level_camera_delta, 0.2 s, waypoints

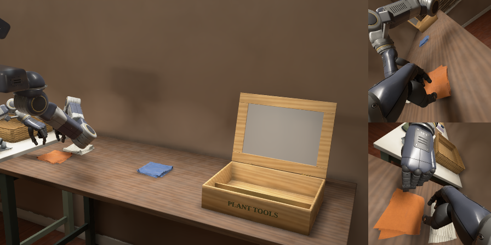R -652 623 1973, 1 100 -6, -72 5 69, 16, tips 15 25 124, 16 69 125, 6 43 74, -10 40 66, -21 39 59. L -747 629 1926, 16 99 3, -97 15 21, 17, tips 15 -24 124, 16 -68 125, 6 -44 74, -10 -40 66, -22 -39 60. Base. Camera 1538, 1 25 97, 100 -2 0

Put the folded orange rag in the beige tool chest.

R481514509502488494501t500499499i500500500m500500500r500500500l500500500 L501511498509511498499t500500500i500500500m500500500r500500500l500500500
